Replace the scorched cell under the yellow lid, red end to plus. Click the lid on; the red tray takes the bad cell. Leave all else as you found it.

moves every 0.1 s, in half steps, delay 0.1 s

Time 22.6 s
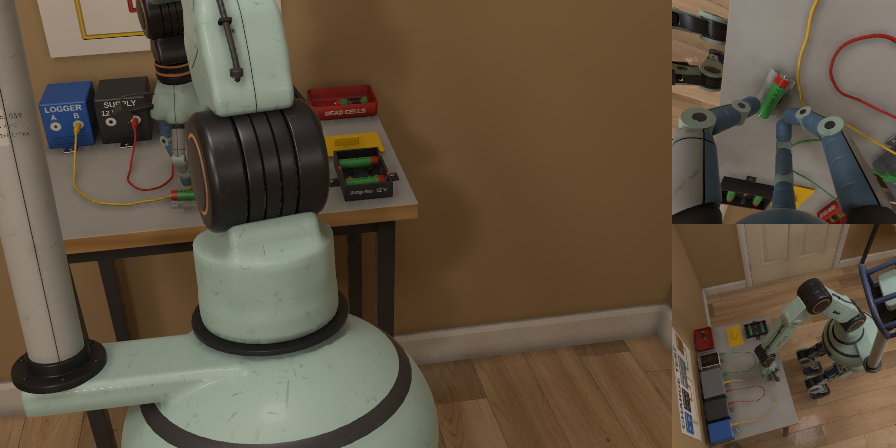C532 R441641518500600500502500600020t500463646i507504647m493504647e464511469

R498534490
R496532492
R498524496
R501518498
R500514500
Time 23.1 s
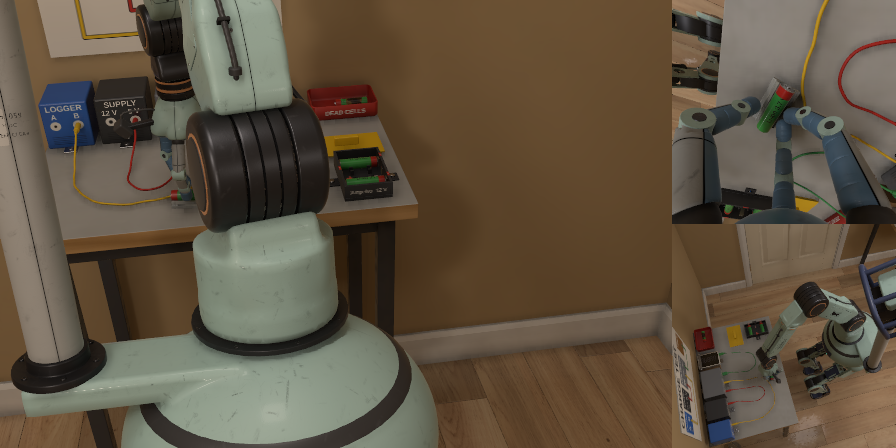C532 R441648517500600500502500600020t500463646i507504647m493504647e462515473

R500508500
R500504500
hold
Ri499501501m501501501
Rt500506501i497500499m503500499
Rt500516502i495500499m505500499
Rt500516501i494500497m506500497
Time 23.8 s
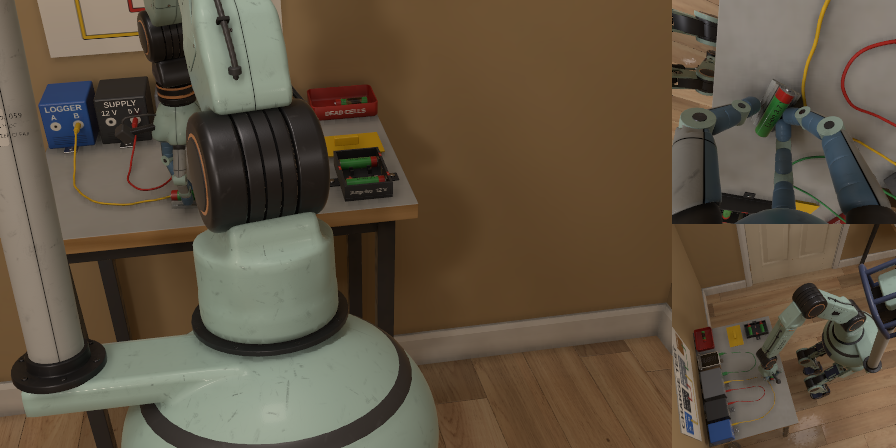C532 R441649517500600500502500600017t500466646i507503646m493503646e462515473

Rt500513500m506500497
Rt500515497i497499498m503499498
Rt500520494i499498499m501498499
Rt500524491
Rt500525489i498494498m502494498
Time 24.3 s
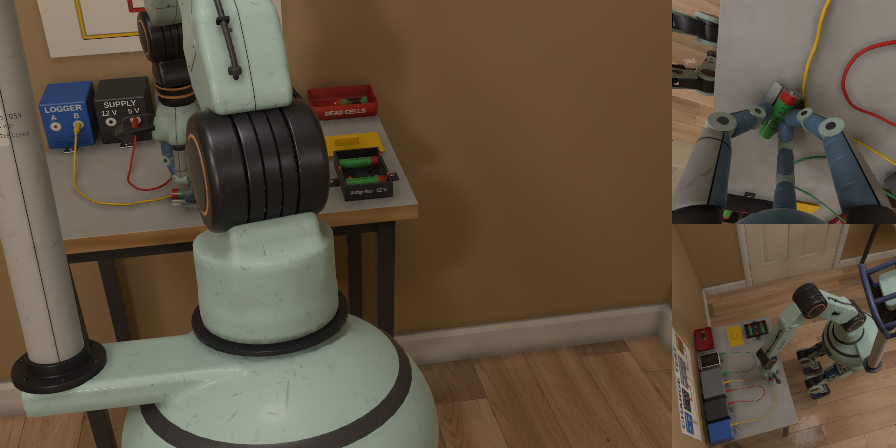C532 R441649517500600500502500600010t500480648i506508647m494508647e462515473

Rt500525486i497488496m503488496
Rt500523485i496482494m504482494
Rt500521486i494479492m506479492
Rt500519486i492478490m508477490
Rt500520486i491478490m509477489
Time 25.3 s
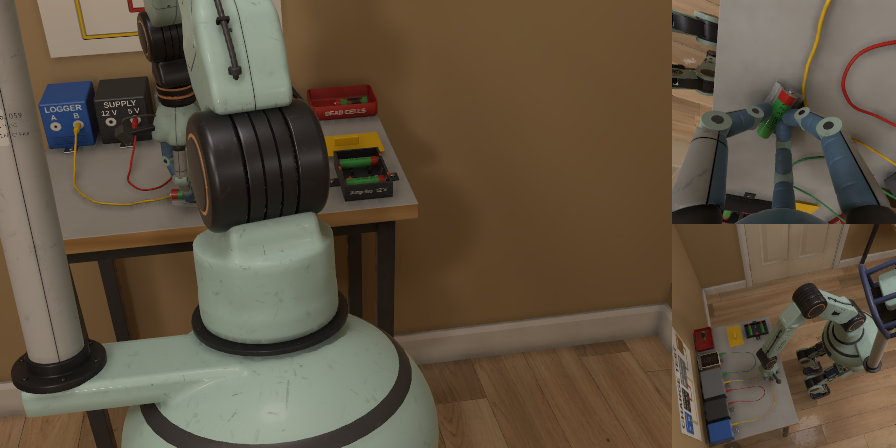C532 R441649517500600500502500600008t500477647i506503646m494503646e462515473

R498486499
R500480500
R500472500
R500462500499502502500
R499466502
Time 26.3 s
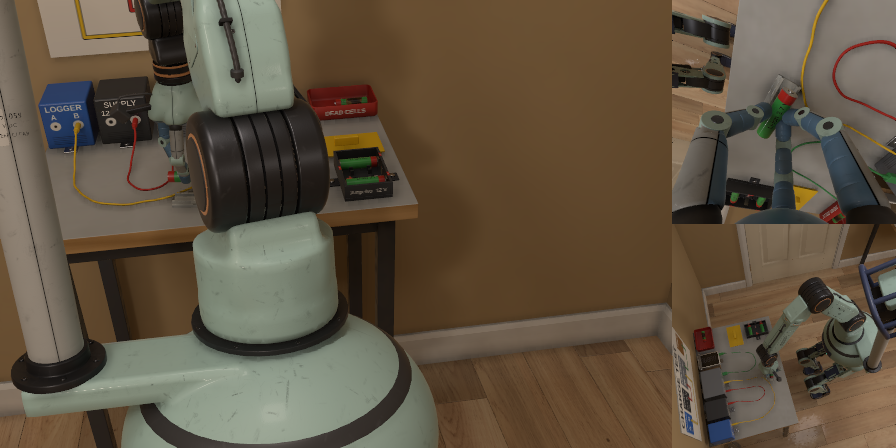C532 R441640516500600500503500600008t500477647i506503646m494503646e466510467

R582478520499494504500
R595484522499492504500
R598492522499492504500
R601496522500494503500
R605498523500494503500
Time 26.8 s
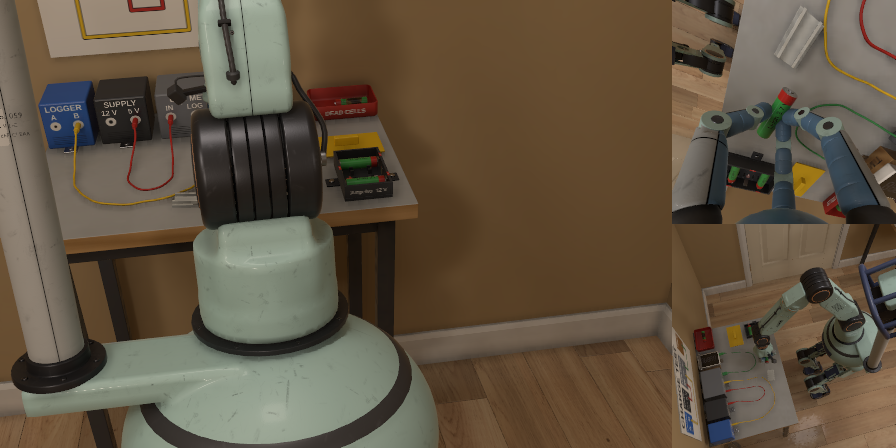C532 R465636522495600499496501600008t500477647i506503646m494503646e476508466

R602502523500492503500
R599506520500492503500
R602508523500492503500
R601512522500492503500
R595518522500494503500
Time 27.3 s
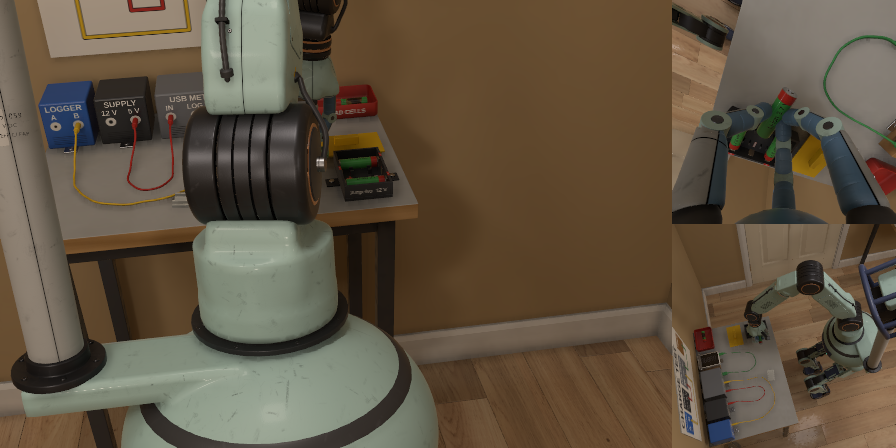C532 R493637528491600499489500599008t500477647i506503646m494503646e488512472

R579520517500494503500
R557520512
R529512505500498500500
hold
R500500500
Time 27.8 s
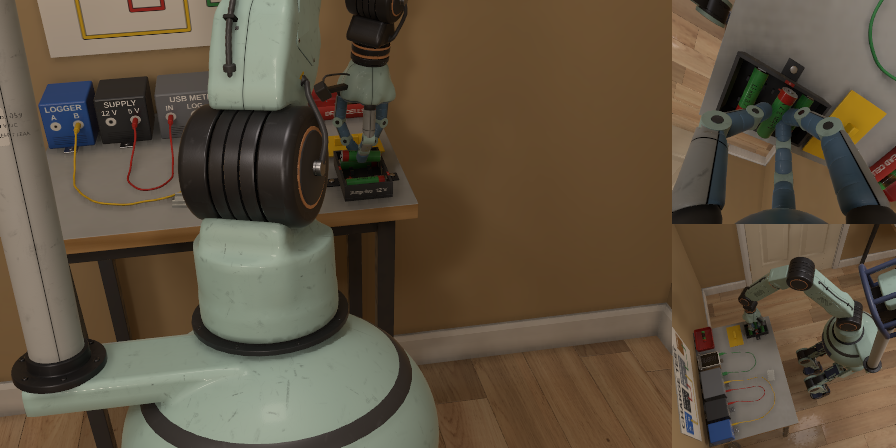C532 R509641531489599498485500599008t500477647i506503646m494503646e495517476

hold
hold
R500508500
R498518499501498498500
R498520499
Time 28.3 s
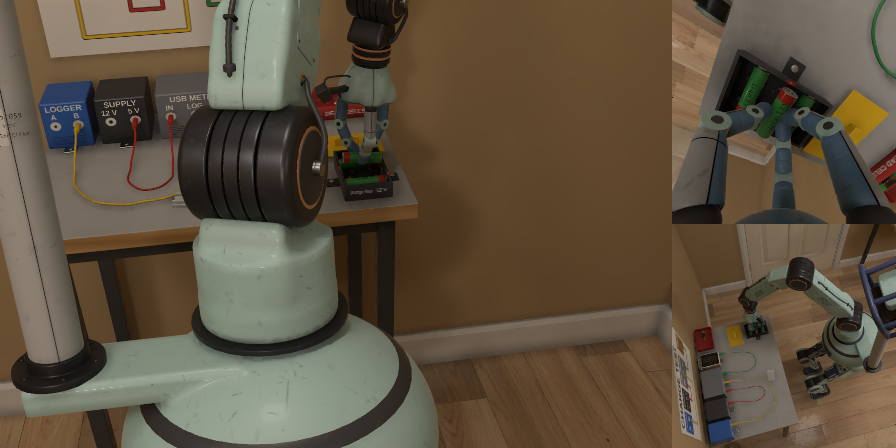C532 R509643531489599498485500599008t500477647i506503646m494503646e495518477

R500516500
R504510501
R506506502500500497500
R503506500501500493500
R500510500502500488500
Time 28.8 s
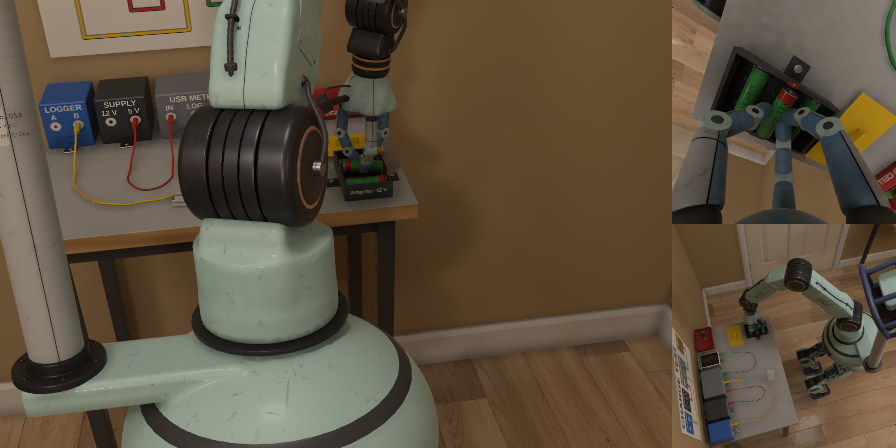C532 R509646531492600499484500599008t500477647i506503646m494503646e495519479

R498514499503500487500
R498514499502500488500
R500508500501500493500
hold
hold
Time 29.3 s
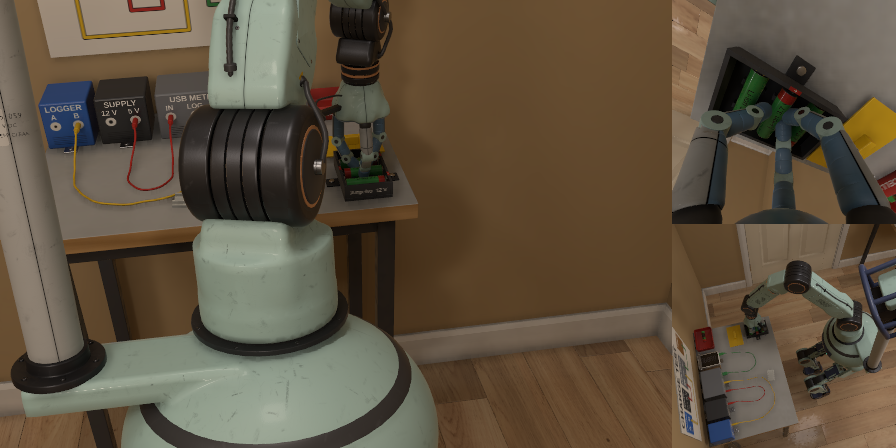C532 R509649531500600500484500599008t500477647i506503646m494503646e493519479

Rt500495500i502501500m498501500
Rt500492500i504502500m496502500
Rt500490499i505503500m495503500
Ri505503500
Rt500501500i503502501m495502502
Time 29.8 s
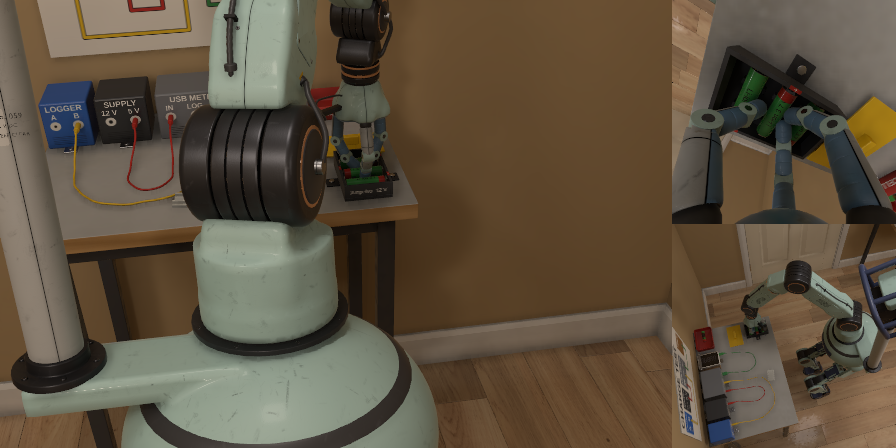C532 R509649531500600500484500599017t500470645i509505645m492504645e493519479

Rt500505501i502501502m496502503
hold
Ri497497502m501498502
Ri496496501m502498502
Ri495495501m502497502
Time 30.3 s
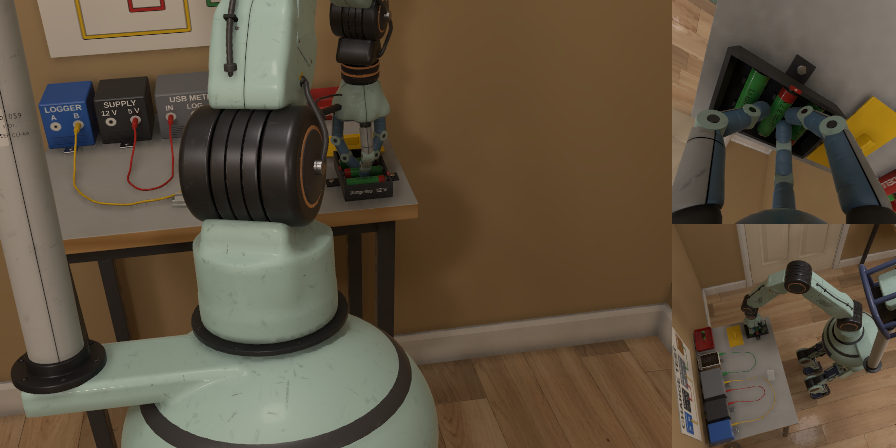C532 R509648531500600500484500599012t500474646i507504647m493504646e493519479

Rt500501500i496496499
Rt500503500i499498498m499499500
Ri500500498
R500498497t500501500i500500499m499500500
R500490500t500498500i500500501m499501501
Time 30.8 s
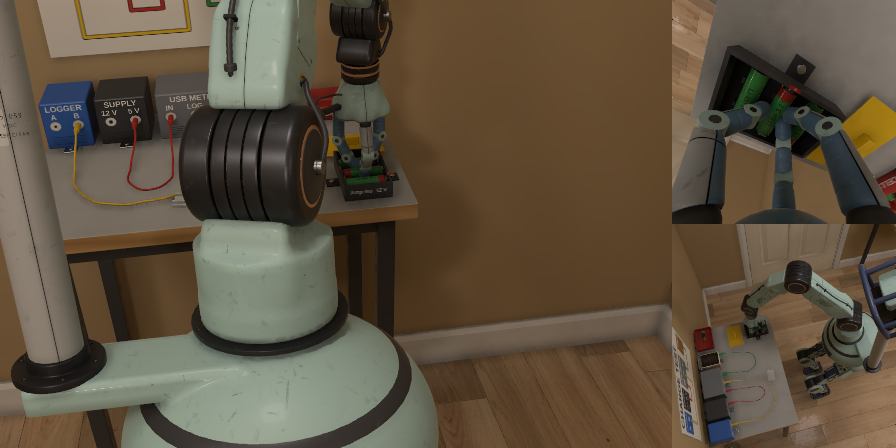C532 R509648531500600500484500599011t500475647i508504647m493503647e493519479

R500480500t500495500i502501501m498501500
R499470504t500488500i513508500m486508500
R493464531500502500500t500492500i516510499m484510499
R486462558t500499500
R484472574t500506500i507505499m493505499
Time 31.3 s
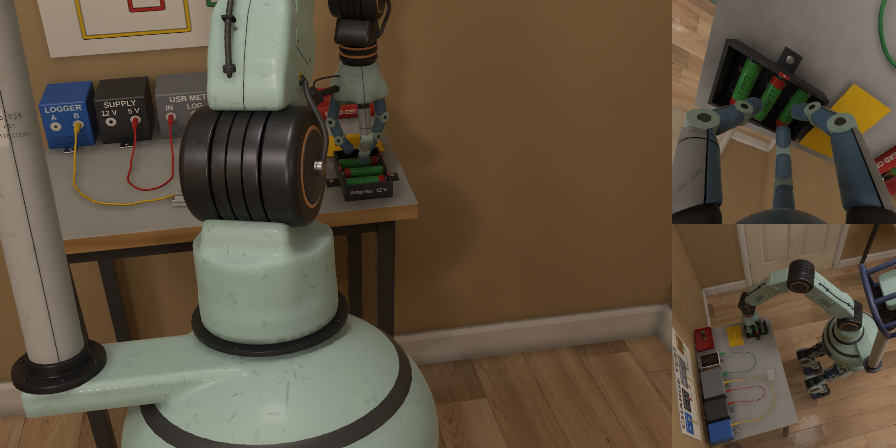C532 R508640538500600500485500599038t500466647i521511647m479511647e491517478

R483484579500502500500t500508500
R483492581
R484498577500502500500
R487506564
R490512548
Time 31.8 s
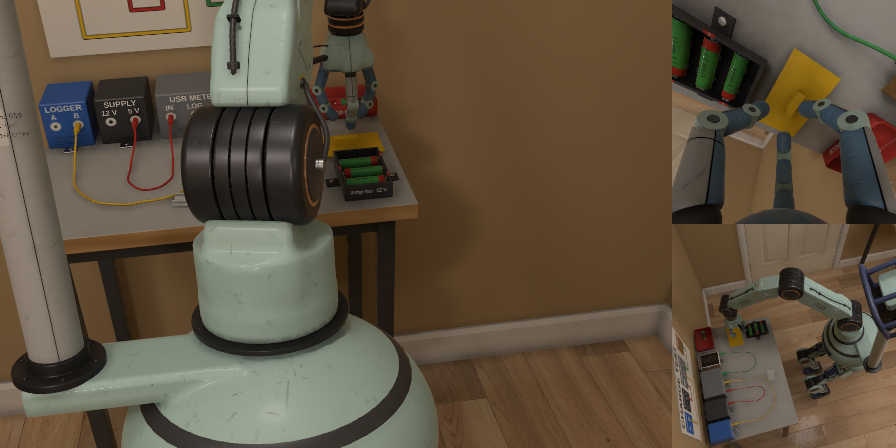C532 R504638558500600499487501599037t500474647i523513647m477513646e490528488

R496510525
hold
R500500500
hold
R500502500t500505500i496497500m504498500
R499516494502502501500
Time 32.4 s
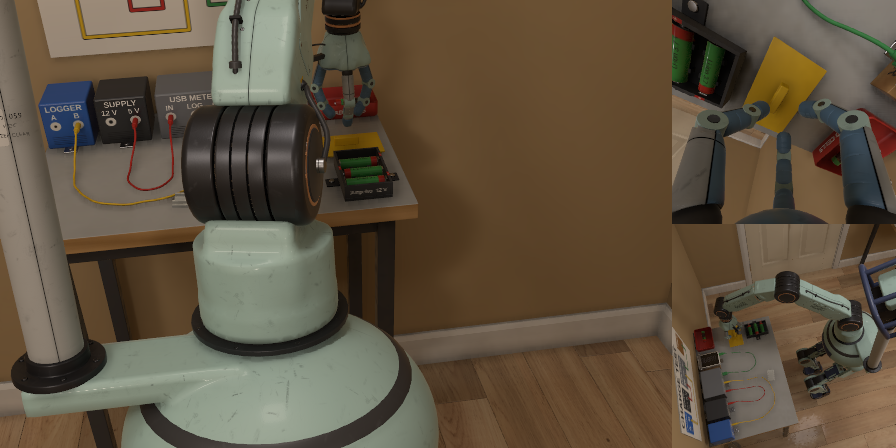C532 R503639562500600500487500599037t500474647i523513647m477513646e490530490

R499532492t500505500i496497500
R499536494t500505500i495498500m504498500
R500532497t500505500i495498500m504498500
R500524500t500505500i495498500m504498500
R500518500t500505500i495497500m504498500
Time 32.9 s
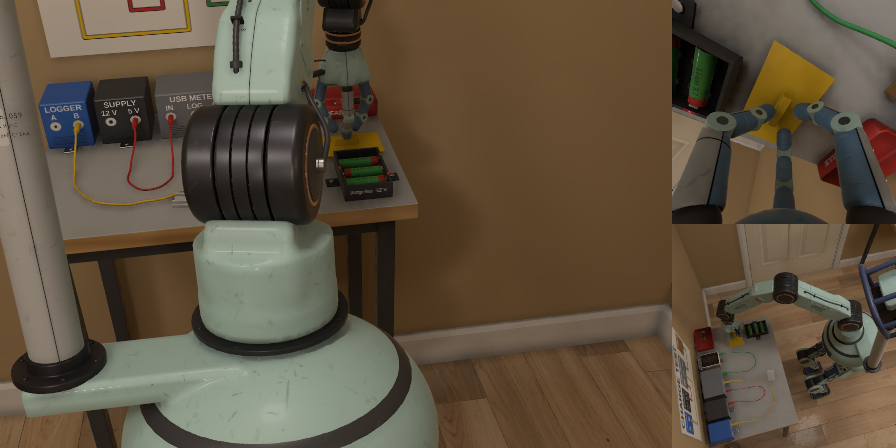C532 R503647560500600500488500599022t500482647i516510647m483510646e491533492

R500512500t500499500i495497500m504498500
R500508500t500499499i501500499m504497500
Ri502500499m504497500
Rm504497500
Rm504496500
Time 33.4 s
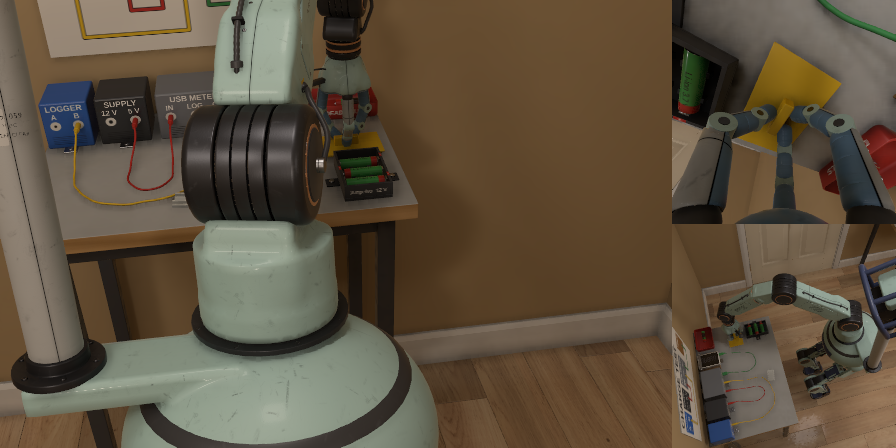C532 R503649561500600500488500599017t500482646i514509646m487508647e491534493

Rt500506498i493495497m508495496
R500494500t500519491i477487486m522486484
R500484500t500529482i467481472m533480469
R500470500t500531478i470481472m530479468
R500462500t500532479i471481472m530479469
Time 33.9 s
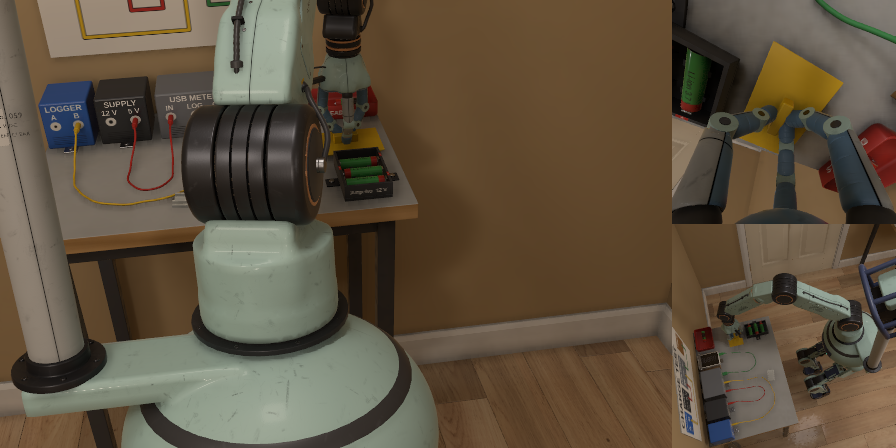C532 R503647560500600500488500599006t500484646i506506643m496507644e491532491

R500456500t500530480
R500456500
R500472500
hold
R502500501
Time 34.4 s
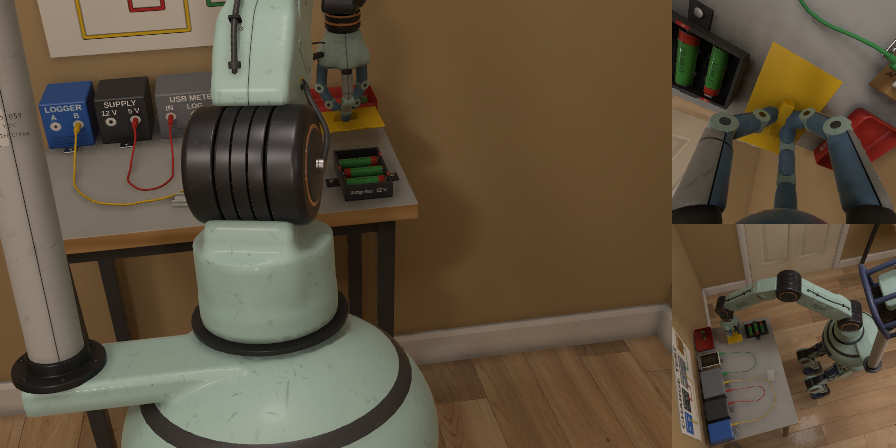C532 R503637560500600500488499599005t500485645i506507643m496507644e490528488

hold
R500498497500496500500
R503492487500480500500
R504484475499462502500
R508484465497448500500
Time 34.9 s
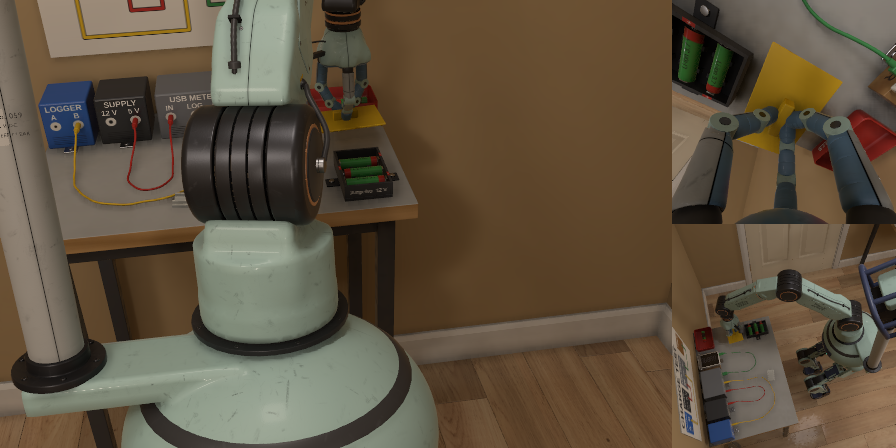C532 R503636559500600500477500597005t500485645i506507643m496507644e490526486

R509490456497440500500
R509496451497438500500
R509498448497436500500
R509502451498436499500
R509506451498436499500
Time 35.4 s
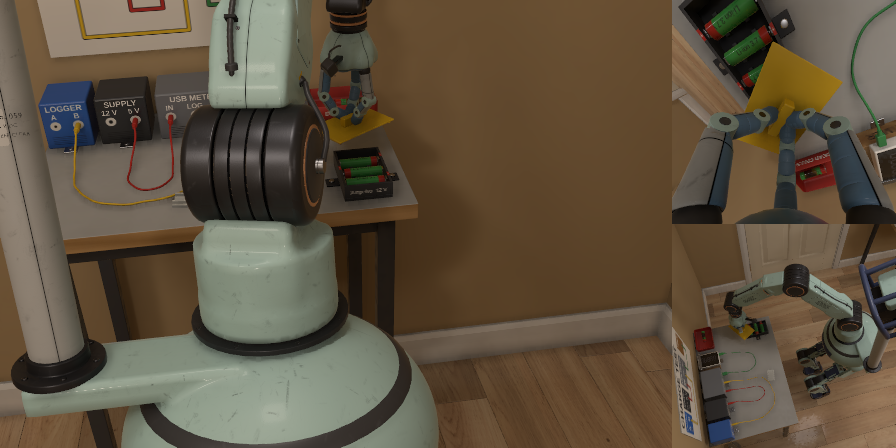C532 R506634546500600498427501569005t500485645i506507643m496507644e490519479

R510508452498436499500
R509510453498436499500
R508514452497436497500
R508516455497440497500
R506516464498450499500
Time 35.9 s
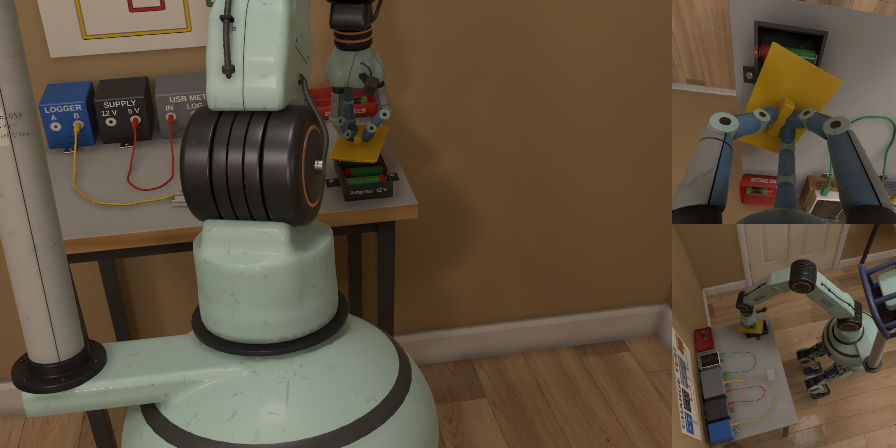C532 R508638532503600498401504515005t500485645i506507643m496507644e490514474

R504514475498462499500
R503508487498478499500
hold
R500500500500500500500
hold
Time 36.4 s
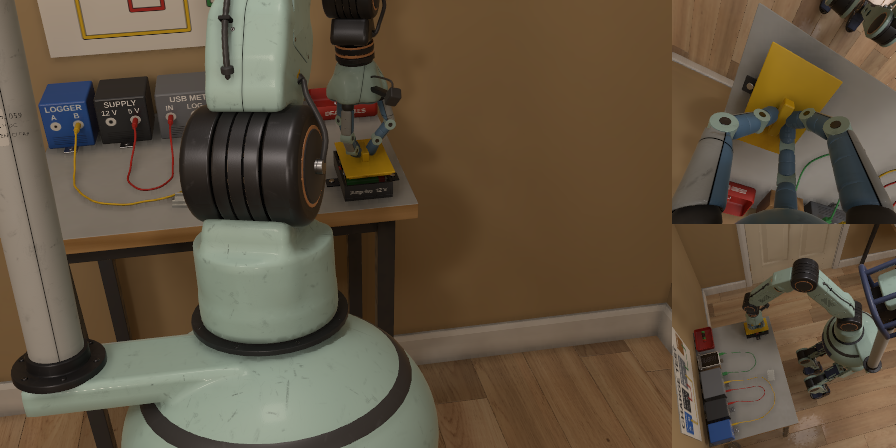C532 R509640528505600498401504490005t500485645i506507643m496507644e490513473

R500502500
R500510500502502501500
R499516502
R500514500
R499510502
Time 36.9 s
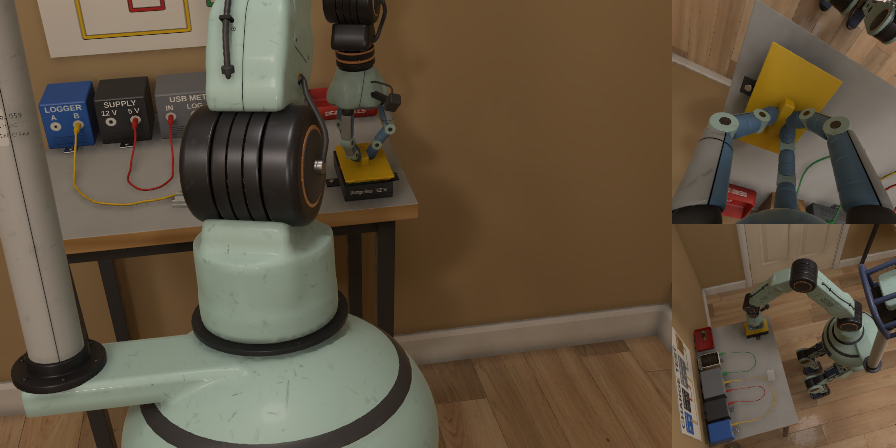C532 R509643528504600499400504491005t500485645i506507643m496507644e490515475

R495504503
R491504508
R492506507500500503500
R497506503502500504500
R499516502502500504500
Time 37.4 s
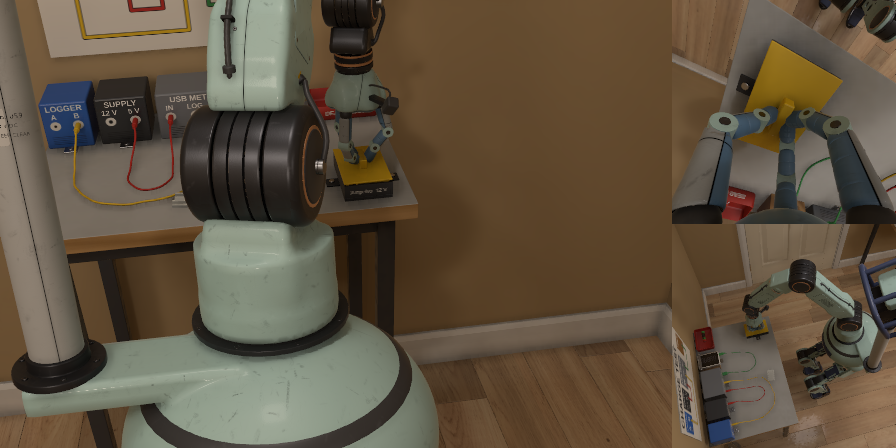C532 R508644529503600499400502492005t500485645i506506643m497507643e491515476

R500526500
R500524500
R500520500
R500508500
R500494500
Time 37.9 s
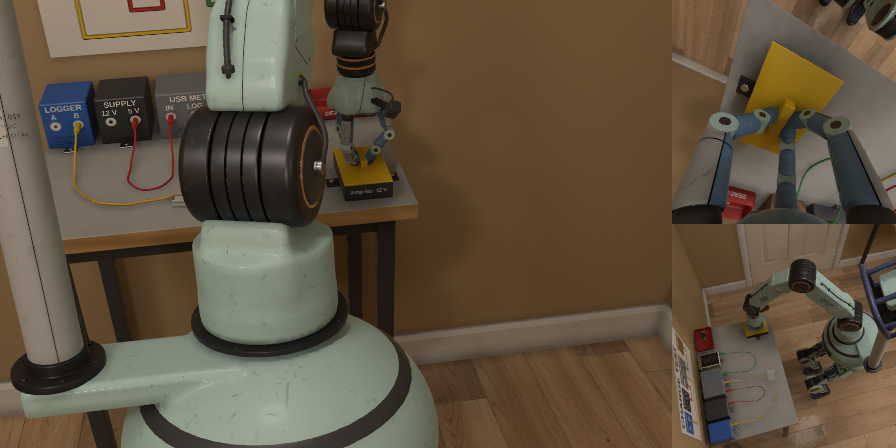C532 R509644529502600500400502492005t500486645i506507643m497507643e491516476

R498492499
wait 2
R500496500t500516492i484489488m517488487
R500498500t500501500i499500500m501500500
Rt500498500i502501500m498501500
Rt500496500i503502500m497502500
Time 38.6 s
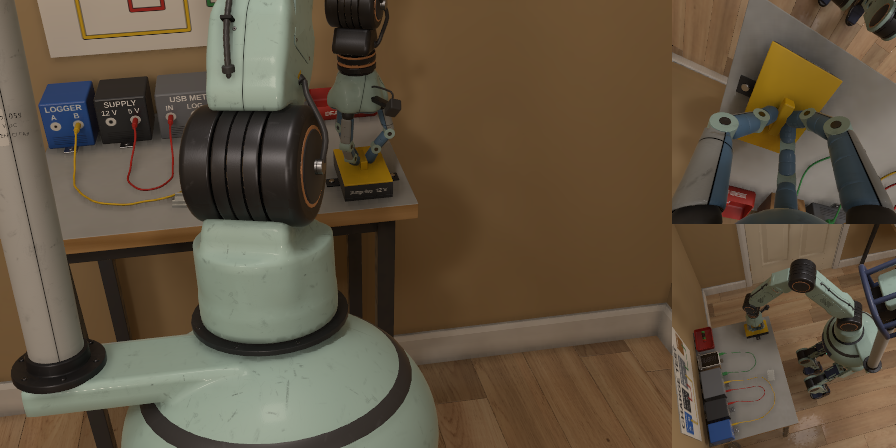C532 R509644528502600499400502492009t500483646i508508644m495509645e491515475

Rt500489500i510505501m487506501
Rt500474500i522510502m474511501
R500492500t500478501i524511503m472511502
R500480500t500487501m480508501
R500462500t500497500i510504500m491503500
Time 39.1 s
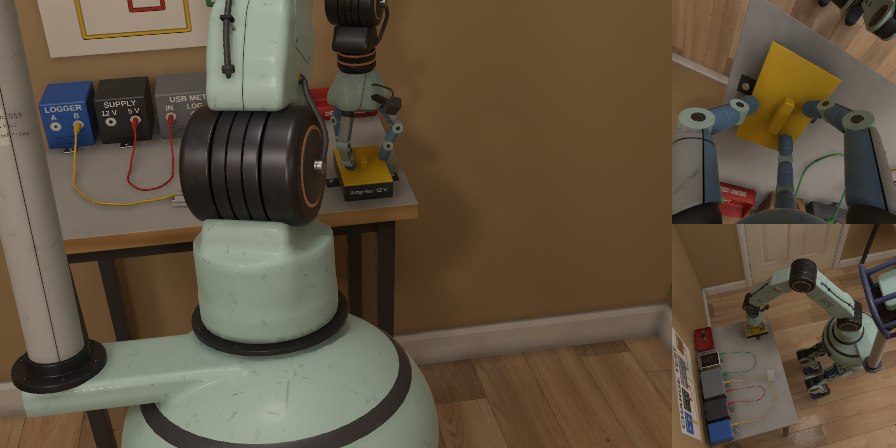C532 R509642529502600499400501492061t500459647i531519646m468520647e491514474

R498448496i505502500m497501500
R495440478
R491436460m499500500
R487438446
R485442439
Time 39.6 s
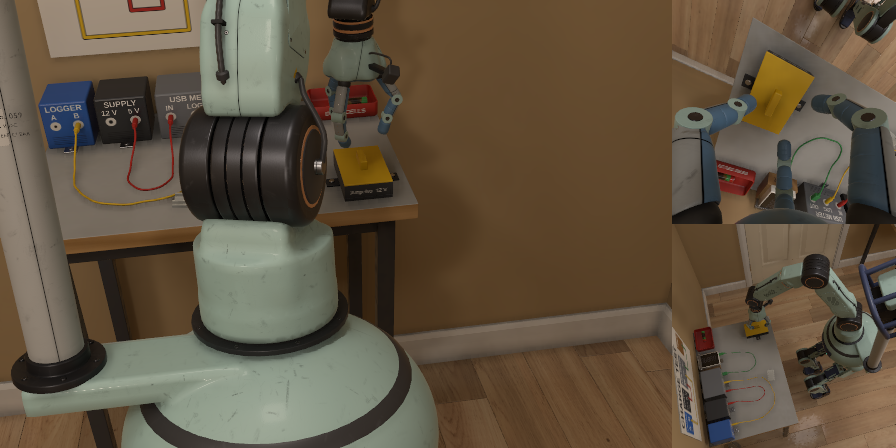C532 R507625521502600500400502492066t500459646i535521646m465521646e487504460

R484448436
R486452438
R485464445
R488478457
R495488478
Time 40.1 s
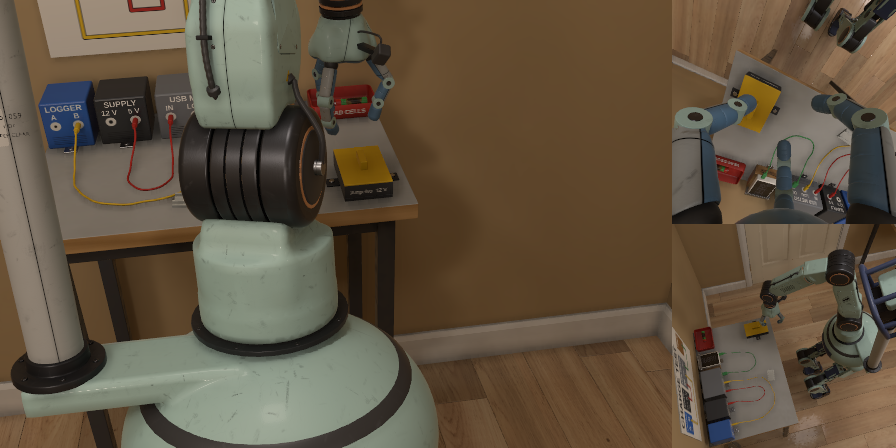C532 R503614505502600500400502492066t500459646i535521646m464521646e482497441

hold
hold
R500502500
hold
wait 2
R500500497
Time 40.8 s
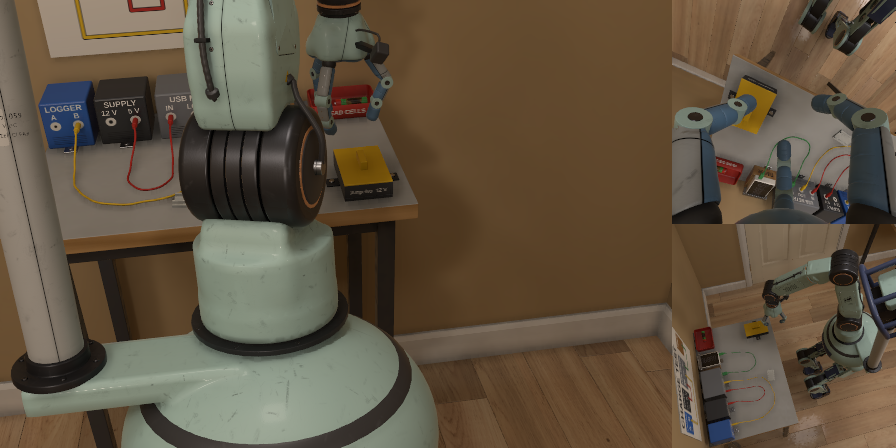C532 R503614504502600499400502492066t500459646i535521646m464521646e482496441

hold
R500500500
hold
hold
hold
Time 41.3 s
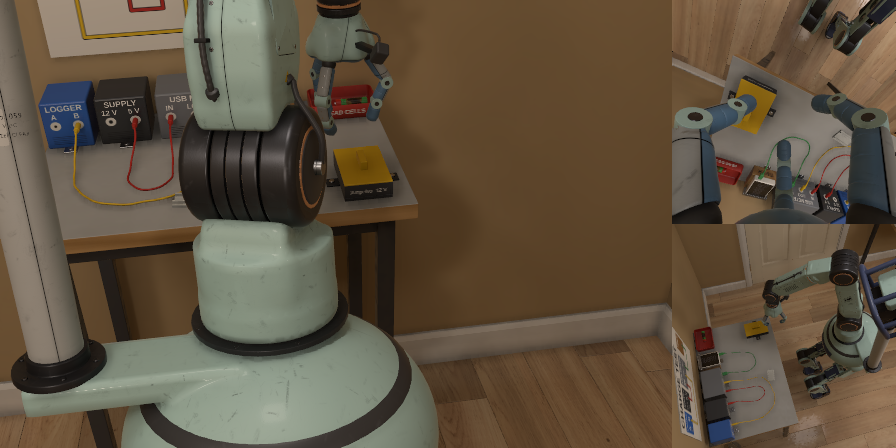C532 R503614504502600499400502492066t500459646i535521646m464521646e481496441

hold
hold
hold
hold
hold
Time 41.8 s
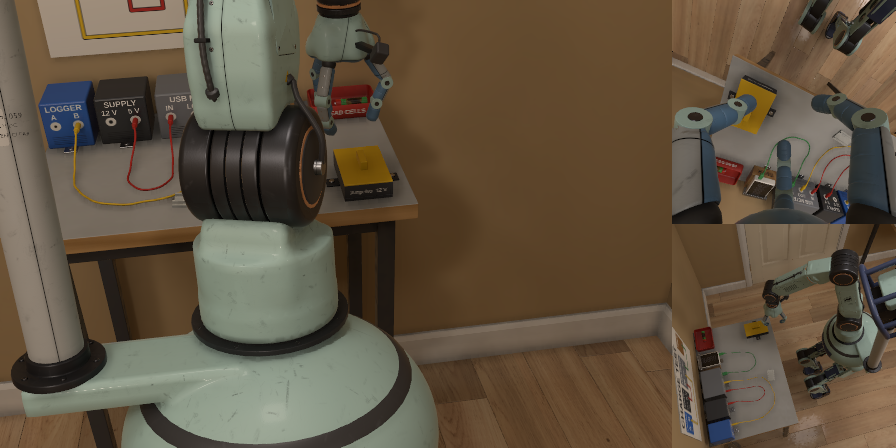C532 R503614504502600499400502492066t500459646i535521646m464521646e481496441

hold
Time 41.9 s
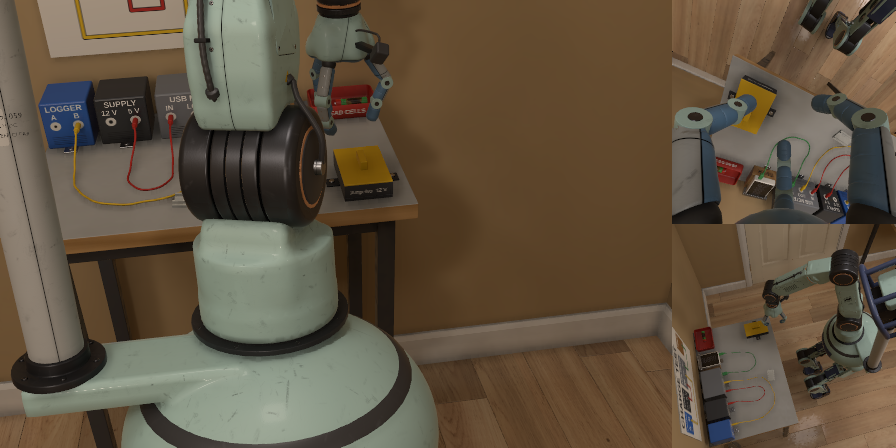C532 R503614504502600499400502492066t500459646i535521646m464521646e481496441

hold
hold
hold
hold
hold
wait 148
done
